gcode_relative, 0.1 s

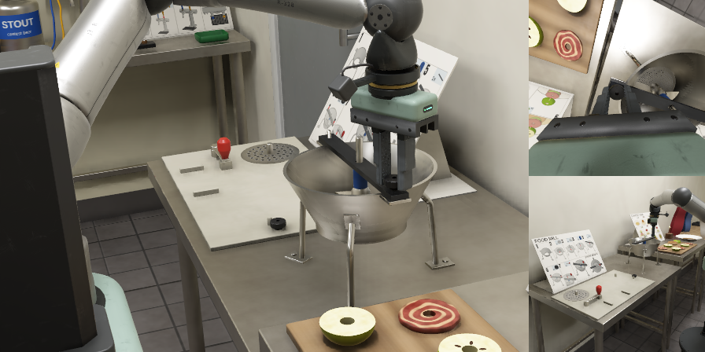R 56 -483 996, 0 0 -100, 90 43 0, 26. Base. Camera -955 -29 1434, 90 -24 -36, -29 -96 -7

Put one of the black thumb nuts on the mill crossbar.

G91 G1 X0.0 Y0.0 Z0.4 A0.0 B0.0 C-5.8 S35.9
